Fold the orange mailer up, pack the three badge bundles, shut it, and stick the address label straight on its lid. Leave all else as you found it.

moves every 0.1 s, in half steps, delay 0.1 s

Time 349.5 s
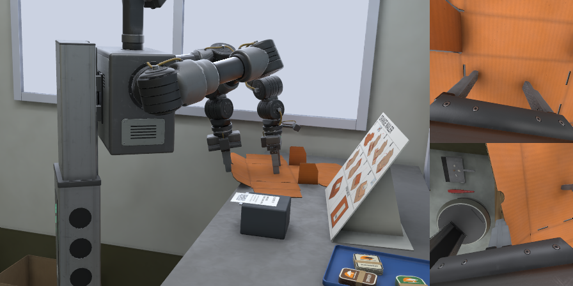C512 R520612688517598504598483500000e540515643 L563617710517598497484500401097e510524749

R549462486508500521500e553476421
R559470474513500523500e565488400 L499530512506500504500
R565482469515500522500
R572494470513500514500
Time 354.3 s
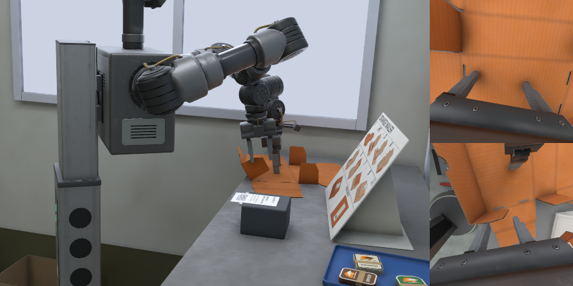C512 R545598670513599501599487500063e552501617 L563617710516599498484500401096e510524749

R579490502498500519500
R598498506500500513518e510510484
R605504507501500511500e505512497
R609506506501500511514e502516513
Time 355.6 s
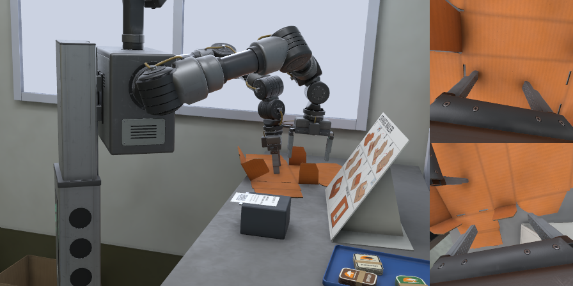C512 R581596670495600500600505500110e553507619 L563617710516599498484500401096e510524749

R504506503
hold
hold
hold
R502532504
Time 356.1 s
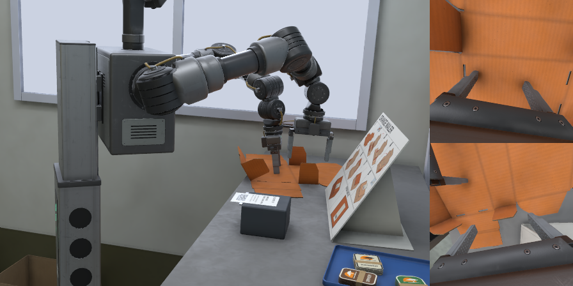C512 R581597670495600500600505500110e553508619 L563617710516599498484500401096e510524749

R500558504
R495570504
R491558504
R484536503
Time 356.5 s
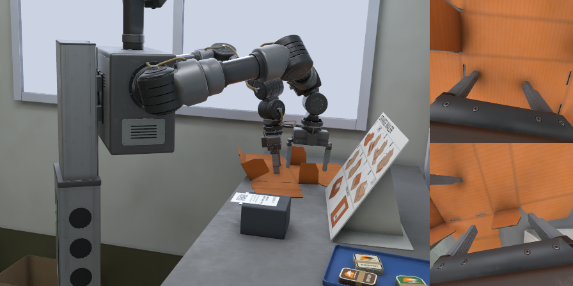C512 R580608671495600500600505500110e555515620 L563617710516599498484500401096e510524749

R481512502
R481492502499500503500
R478480504500500504500
R469470504500500509500
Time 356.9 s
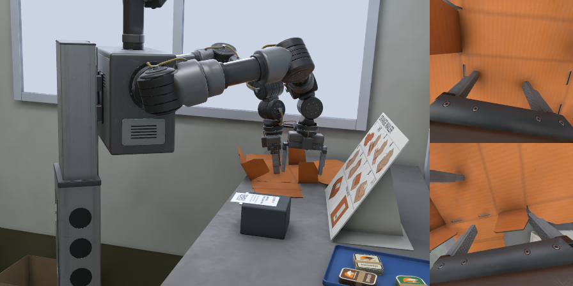C512 R576607670495600500600505500110e556514618 L563617710516599498484500401096e510524749

R458466505499500512500
R448466503498498514500e494468492
R442472503499498516500e496474491
R437482503500498518500
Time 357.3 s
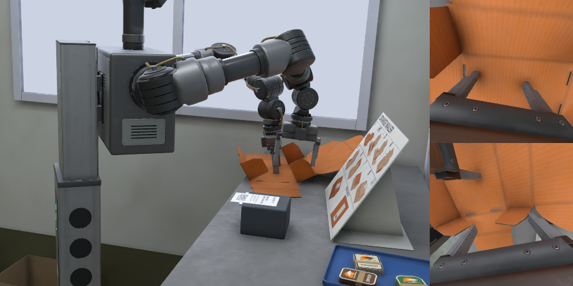C512 R569600670491600500600509500110e555509616 L563617710516599497483500401096e510524749

R435494502499500516500
R437508503498500514500
R442516503498498514500
R453520504499498512500
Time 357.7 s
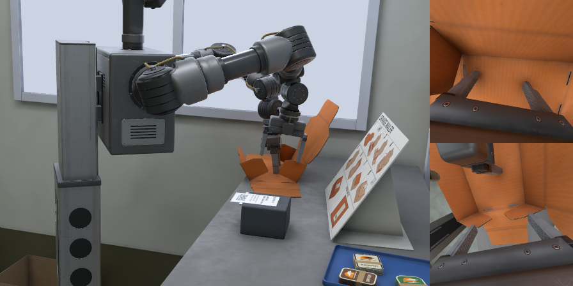C512 R556597671484599500599516500110e556507613 L563617710516599497483500401096e510524749

R464520504499500507497
R479520503501500497500
R493520503499498489471
R510518502498498492500
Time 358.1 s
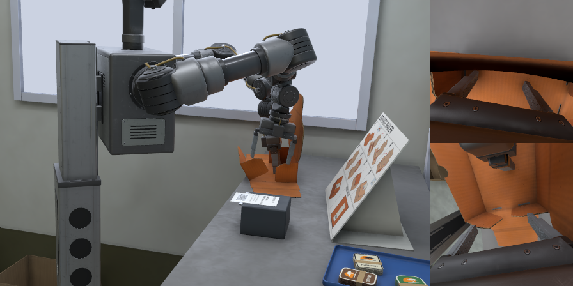C512 R551599671488599501599512500093e556508613 L563617710516599497483500401096e510524749

R523518502498500496463
R530522503499500489500
R530524503499500480500
R523524502499500483500
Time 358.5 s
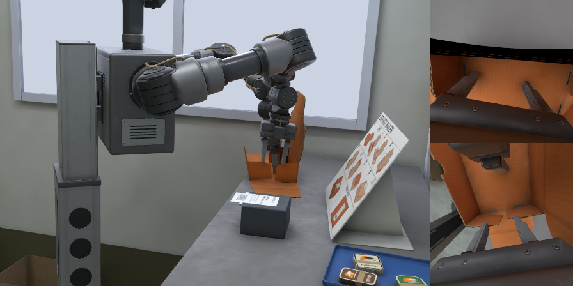C512 R554601671496600501600504500055e555508614 L563617710516599497483500401096e510524749

R516528501498500492500
hold
hold
hold
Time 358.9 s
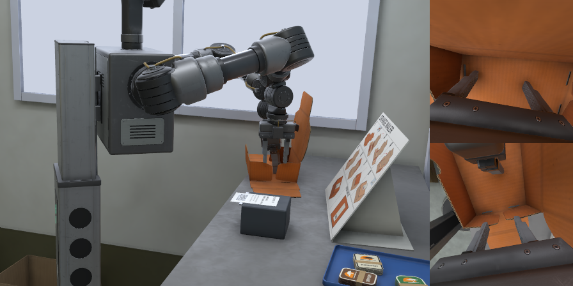C512 R555601671502600501600498500054e555507615 L563617710517599497484500401096e510525749

R507530501499502507490
R505532502498504510500
hold
hold
hold
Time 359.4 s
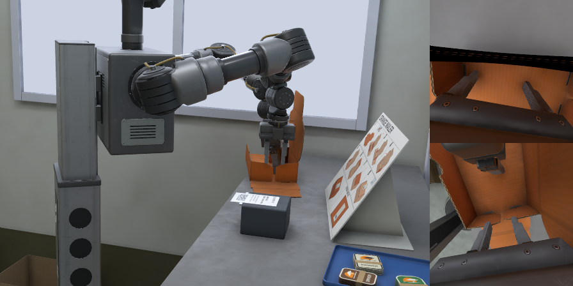C512 R555602671499600501600501499042e555508615 L563617710517599497484500401096e510525749

L490492511507504501495
L477454513507512501477
R509524500499500503500 L462424514507528501500e471428527
L450420515507542501478
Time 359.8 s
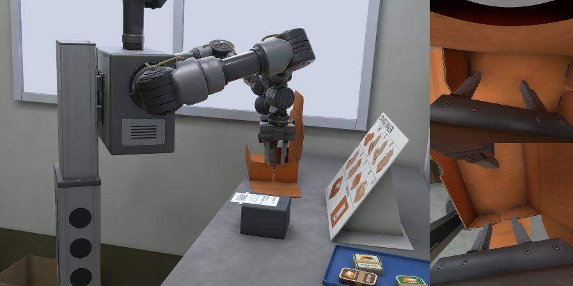C512 R555602672498600500600502499042e555508615 L558609712517599499475503403073e507518752

L446434517505554502500
L453452518504562505491
L462468518503566507500
L468480517503568507493
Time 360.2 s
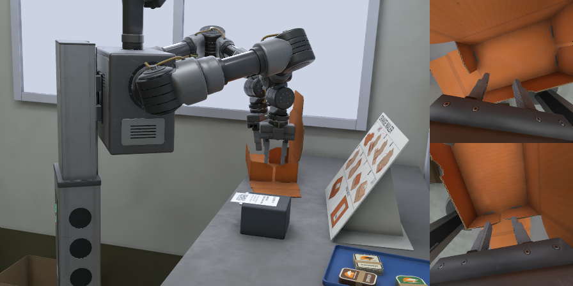C512 R555602672498600501600502499042e555508615 L547597715514599496439506421051e499507760

L475488517503568507500e478476515
L476492516502568508492e481476511
L479494517502566508500
L477494517502566508493
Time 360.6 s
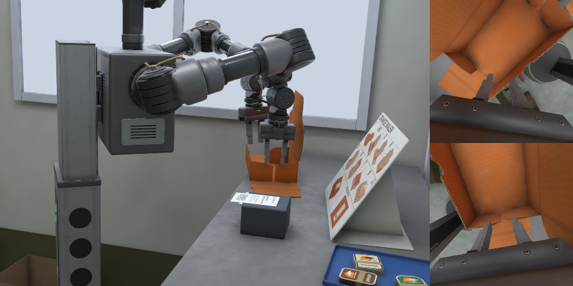C512 R555602672498600501600502499042e555508615 L541595718507599493409503458036e495503762

L477496517503568505500
L479504517503564505500
L487532510503544505500
L498560505502522504500e514528498
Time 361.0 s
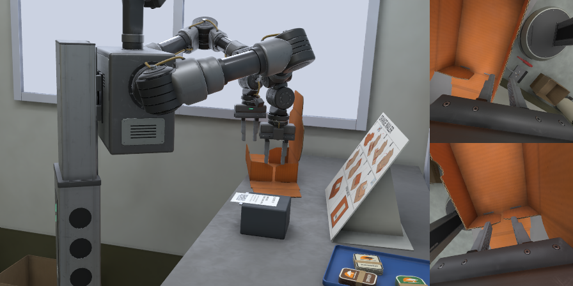C512 R555602672498600501600502499042e555508615 L536595721501600493400501499029e494502763

L504578503e521542497
L504574503498500501471e516544501
L504548503
L505522502500500500500
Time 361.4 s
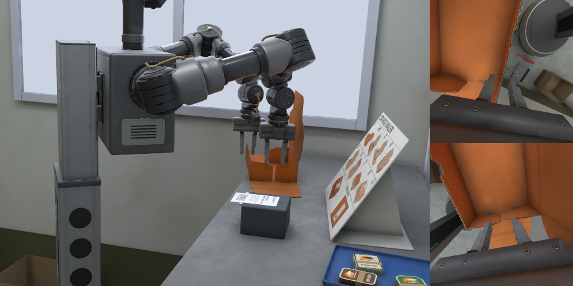C512 R555602672498600501600502499042e555508615 L536608721500600493400500501028e497508763

hold
hold
hold
hold
hold
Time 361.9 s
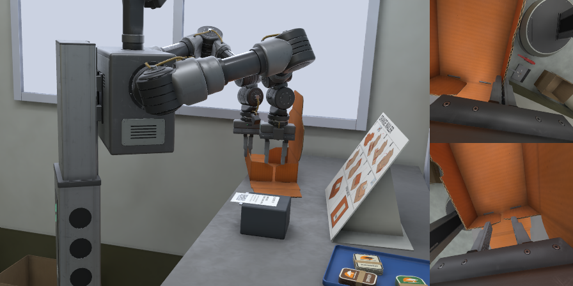C512 R555602672498600501600502499042e555508615 L536609721500600493400501501002e497510763

R509524487 L504504489
R509524478 L506504475
R511524462497502504500e511504472 L507504459
R510524451 L511504448
R506524444 L512504441
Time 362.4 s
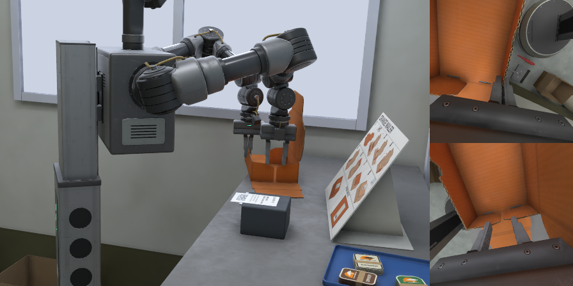C512 R555602669498600501600502499042e556508612 L536609719500600493400500500002e499510761

R506524442499502503500 L512504441500506500500
R505524445 L512504441
R506524446 L510504442500506500500
R506524446496502502500 L510504442
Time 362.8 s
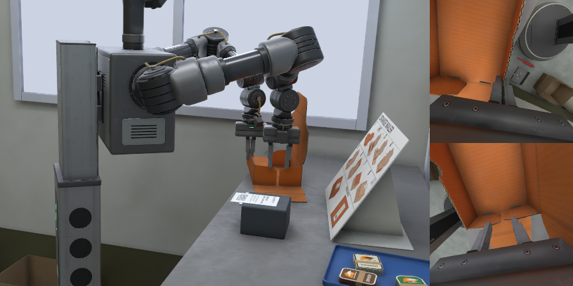C512 R557602658498600501600502498042e559507600 L538609708500600493400500501002e504511754

R505524445 L512504441
R505524445499504503500 L512504441498506501500
R505524445e507508455 L512504441e525500455
R506524444 L509504440
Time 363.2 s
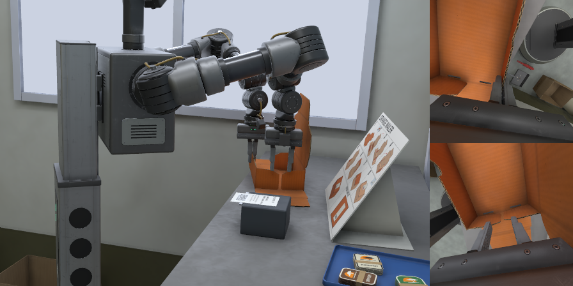C512 R557602648498600501600502496042e561506590 L539609698500600493400500502002e509511746

R506524446 L510504442500504500500
R504524454 L509504449
R503524463 L509504458
R502524477 L507504472
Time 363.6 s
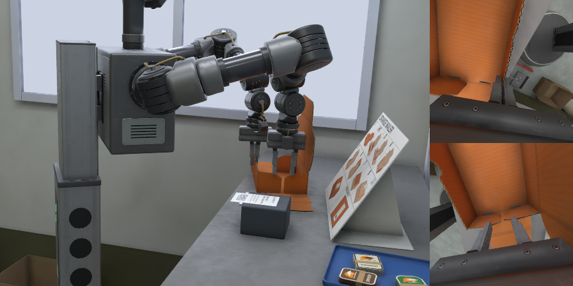C512 R558602639498600501600502496042e561506582 L540609689500600493400500502002e512511740

hold
R501524493
hold
hold
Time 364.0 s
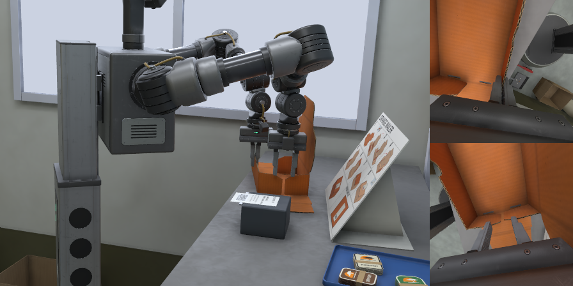C512 R558602638498600501600502496042e561506581 L540609688500600493400500502002e512511739

L504502498500500500500
hold
hold
hold
L504502500500500500500
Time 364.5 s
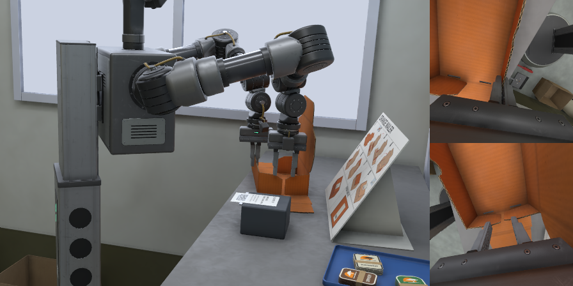C512 R558602638498600501600502496042e561506581 L540609688500600493400500502002e512511739

hold
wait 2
L504502500500500500526
hold
hold
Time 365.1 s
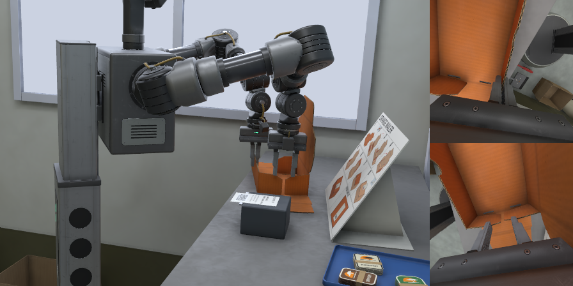C512 R558602637498600501600502496042e561506581 L540609688500600493400500502018e512511739

hold
L502492499500502500500
L501456502498504501500
L501424506499498503505
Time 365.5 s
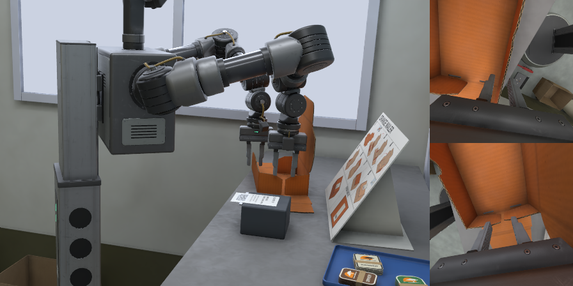C512 R558602637498600501600502496042e561506581 L540607688500600493400501503028e512511740

L500428518497482504500
L498456528498468505506
L498484534496462506500
L499500536496462506504
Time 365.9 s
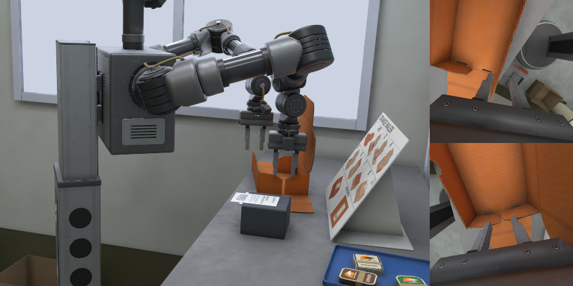C512 R558602637498600501600502496042e561506581 L539595693499600491401498485037e506503746

L498508534494460507500e484510536
L498508532494460507504
L498506534496460506500
L498506534496460506503
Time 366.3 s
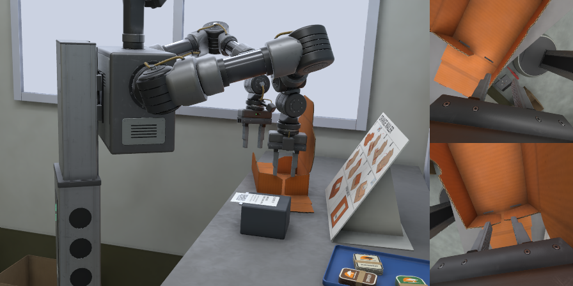C512 R558602637498600501600502496042e561506581 L538595700498599488409493459045e503506753

L500506533496460506500
L500508533496460506504
L500508533496460506500
L498508534494460507504
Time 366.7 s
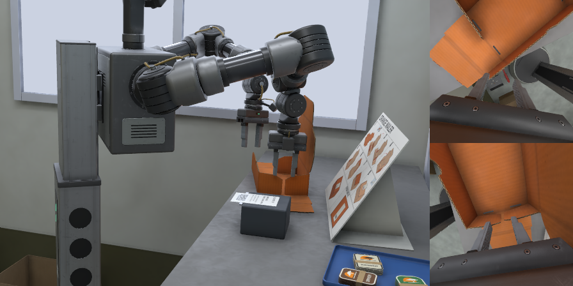C512 R558602637498600501600502496042e561506581 L537596706498599484425488435052e499509760

L499506536494460507500
L499510536496460506503
L500518533496460506500e478512528
L503534530496464506500e483524526
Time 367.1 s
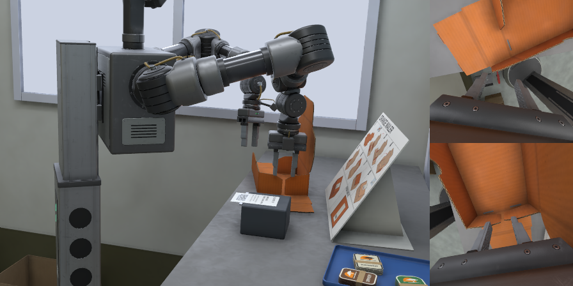C512 R558602637498600501600502496042e561506581 L536598713499598480446483417059e495512767

L508564521497474504500e497544517
L519584511499484503500
L544566504
L569530496
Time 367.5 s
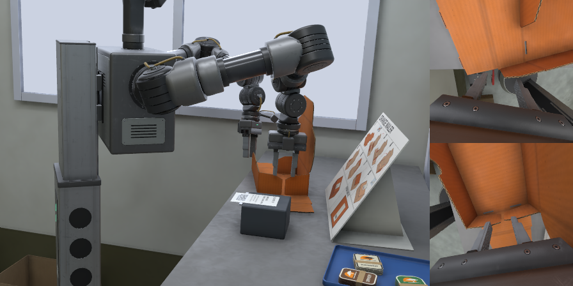C512 R558602637498600501600502496042e561506581 L539610716499598479458481411059e495519769

L576506479
L572502461
L557502442
L537502429e536500445
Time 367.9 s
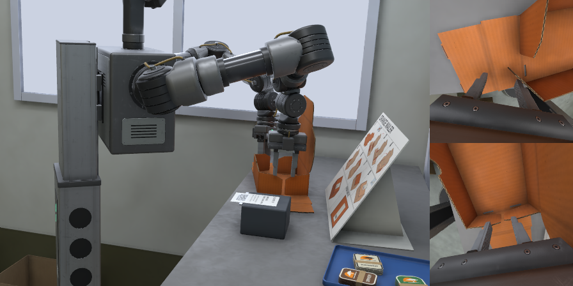C512 R558602637498600501600502496042e561506582 L553612710499598479458481411059e506523756

L508502423e525498459
L484502428
L468502447
L468502464
